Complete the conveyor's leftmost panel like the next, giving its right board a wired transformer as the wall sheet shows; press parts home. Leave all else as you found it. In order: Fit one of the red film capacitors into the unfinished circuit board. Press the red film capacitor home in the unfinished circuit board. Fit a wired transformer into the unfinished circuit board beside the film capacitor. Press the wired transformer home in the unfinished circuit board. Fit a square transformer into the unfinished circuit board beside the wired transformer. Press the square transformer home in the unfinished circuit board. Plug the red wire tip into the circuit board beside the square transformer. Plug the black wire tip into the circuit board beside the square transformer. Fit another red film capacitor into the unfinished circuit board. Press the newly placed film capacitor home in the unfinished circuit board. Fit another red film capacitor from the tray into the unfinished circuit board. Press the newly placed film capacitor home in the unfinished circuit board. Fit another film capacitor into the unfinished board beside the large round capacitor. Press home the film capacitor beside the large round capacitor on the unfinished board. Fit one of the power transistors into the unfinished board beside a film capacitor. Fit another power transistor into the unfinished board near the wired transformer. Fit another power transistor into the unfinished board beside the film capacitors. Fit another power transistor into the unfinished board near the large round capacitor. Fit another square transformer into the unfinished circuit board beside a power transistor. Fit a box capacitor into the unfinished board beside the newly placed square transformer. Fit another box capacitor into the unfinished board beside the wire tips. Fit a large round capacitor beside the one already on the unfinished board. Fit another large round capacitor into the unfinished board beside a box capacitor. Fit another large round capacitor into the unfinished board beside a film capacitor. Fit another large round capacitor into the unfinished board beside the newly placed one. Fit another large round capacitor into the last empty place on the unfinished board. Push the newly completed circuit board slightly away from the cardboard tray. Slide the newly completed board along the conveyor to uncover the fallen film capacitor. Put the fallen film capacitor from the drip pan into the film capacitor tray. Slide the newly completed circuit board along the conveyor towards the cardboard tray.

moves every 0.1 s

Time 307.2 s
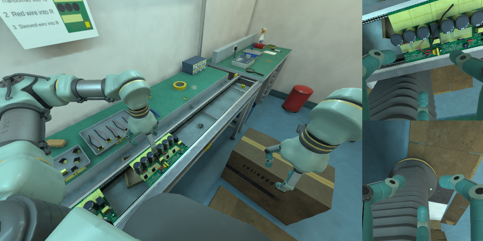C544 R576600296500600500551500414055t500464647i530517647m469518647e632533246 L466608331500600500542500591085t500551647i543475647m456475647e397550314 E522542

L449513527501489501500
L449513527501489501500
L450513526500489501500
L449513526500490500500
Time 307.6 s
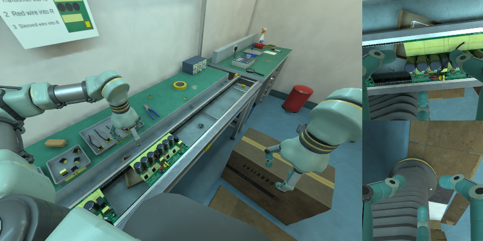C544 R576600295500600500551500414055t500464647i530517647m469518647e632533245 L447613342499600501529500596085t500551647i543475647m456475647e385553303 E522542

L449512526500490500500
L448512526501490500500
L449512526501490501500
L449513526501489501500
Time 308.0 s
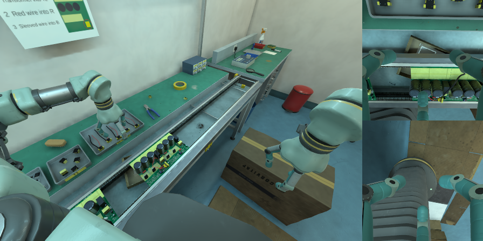C544 R576600295500600500551500414055t500464647i530517647m469518647e632533245 L427617353500600500516500599085t500551647i543475647m456475647e379555295 E522542

L450513526501490501500
L449513526500490501500
L449512526500490500500
L450511525500490500500
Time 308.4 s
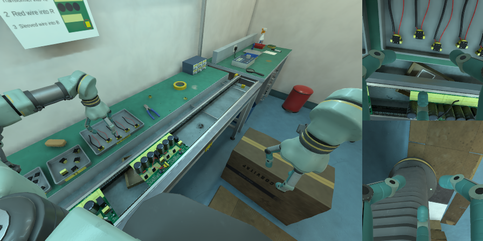C544 R577600295500600500551500414055t500464647i530517647m469518647e633533245 L408622363499600500503500600085t500551647i543475647m456475647e378556293 E522542

L459509520501492500500
L471507514501494501500
L486504506
hold
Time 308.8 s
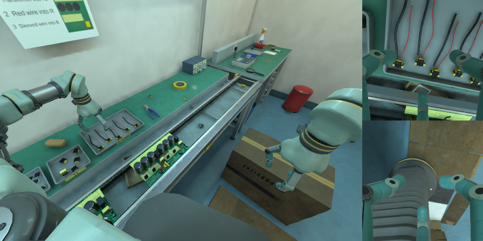C544 R577600295500600500551500414055t500464647i530517647m469518647e633533245 L395625370499600500494500600085t500551647i543475647m456475647e379556294 E522542

L501500498
hold
hold
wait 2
L507504494t500492500i493504500m508504500
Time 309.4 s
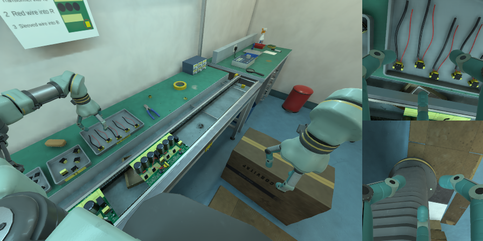C544 R577600295500600500551500414055t500464647i530517647m469518647e633533245 L394625370499600501493499600085t500551647i543475647m456475647e379556295 E522542

L509508492500500500500t500488500i490506500m511506500
L511511491t500488500i490506500
L510511491499499499500t500488500i490506500m511506500
L510511491499499499500t500488500i489506500m511506500e517504522
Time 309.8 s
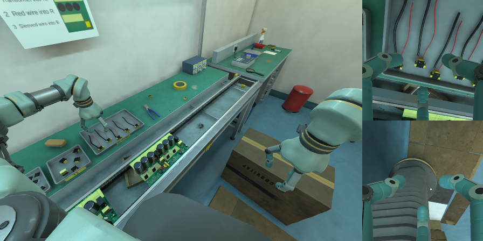C544 R577600295500600500551500414055t500464647i530517647m469518647e633533245 L397629369499600501492499600060t500538647i534481647m467481647e379557294 E522542

L510511491t500487500i489506500m511506500
L510511491500499500500t500489500i489506500m510506500
L510511491t500497499i496502499m504502499
L509511491500499500500t500493498i492505497m509505497
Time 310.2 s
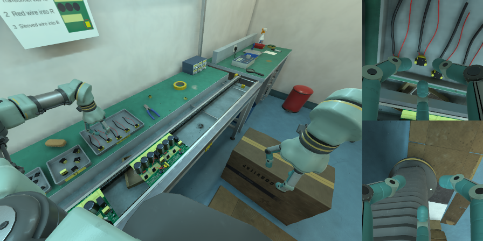C544 R577600295500600500551500414055t500464647i530517647m469518647e633533245 L400633366499600500491500600034t500524647i522487647m478488647e378558294 E522542

L508510492500499499500t500498499i499501499m501501499
L505507493t500495499i495503499m505503499
L503503495t500501501i500500502m499499502
Lt500499500i499501500m502501500
